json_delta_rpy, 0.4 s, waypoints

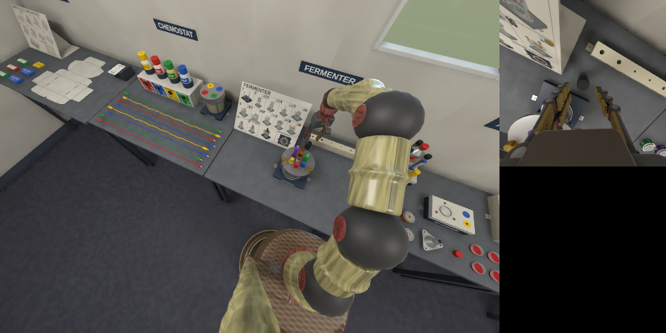R 686 120 934, 0 0 -100, 47 -88 0, 54. Base. Camera 37 218 1722, 40 17 -90, 40 -92 0

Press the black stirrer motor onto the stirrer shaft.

{"arm": {"position": {"x": 2.1, "y": -1.0, "z": -18.1}}}
